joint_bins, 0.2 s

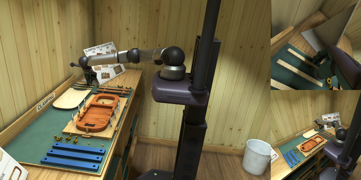R joints 48 102 87 50 46 -84 -81, 650 -348 30, 0 0 -100, -1 -100 0, 10, tips 15 34 124, 24 58 126, 7 58 126, -10 40 66, -22 39 60. Torso joints 840. Base. Camera 125 1067 647, 11 -91 -41, -99 -14 5

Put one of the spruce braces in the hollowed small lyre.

128 128 128 128 128 128 128 19 128 129 127 128 126 127 128 126 127 128 128 128 128 128 128 128 128 128 128
